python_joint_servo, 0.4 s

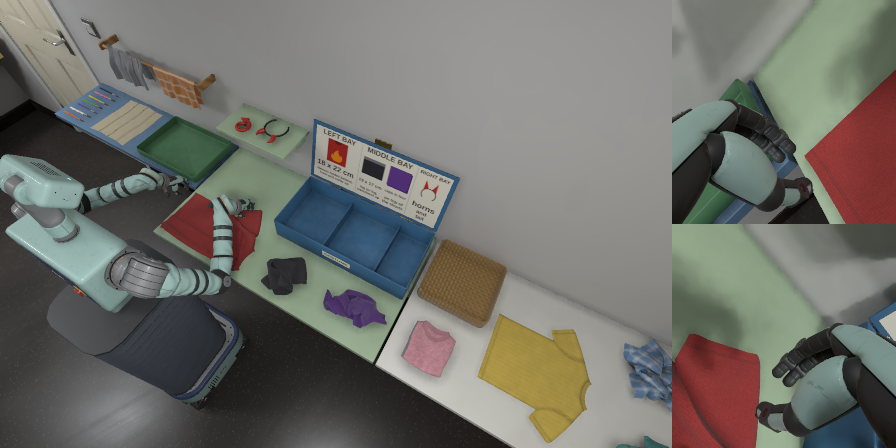R joints 27 13 -22 98 33 -98 61, 517 -130 98, 1 0 -100, 100 0 1, 26, tips 13 21 104, 18 59 105, 3 61 105. L joints 24 36 -32 112 44 -96 75, 468 188 98, 1 1 -100, -100 0 -1, 26, tips 13 -21 104, 18 -59 105, 3 -61 105. Torso joints 324. Base. Camera -81 -924 1385, 48 28 -83, 51 -86 1
right.servo_j([0.479, 0.232, -0.382, 1.713, 0.578, -1.713, 1.069])
right.gripper.move(0.026)
right.move_thumb(0.013, 0.021, 0.104)
right.move_index(0.018, 0.059, 0.105)
right.move_middle(0.003, 0.061, 0.105)
left.servo_j([0.418, 0.624, -0.562, 1.960, 0.775, -1.668, 1.306])
left.gripper.move(0.026)
left.move_thumb(0.013, -0.021, 0.104)
left.move_index(0.018, -0.059, 0.105)
left.move_middle(0.003, -0.061, 0.105)
torso.move(0.324)
base.move(0.000, 0.000, 0.000)

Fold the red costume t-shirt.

right.servo_j([0.602, 0.219, -0.442, 1.403, 0.512, -1.468, 1.027])
right.gripper.move(0.025)
right.move_thumb(0.013, 0.020, 0.104)
right.move_middle(0.003, 0.059, 0.105)
left.servo_j([0.464, 0.585, -0.609, 1.760, 0.696, -1.491, 1.222])
left.move_thumb(0.013, -0.022, 0.104)
left.move_index(0.018, -0.058, 0.105)
left.move_middle(0.003, -0.060, 0.106)
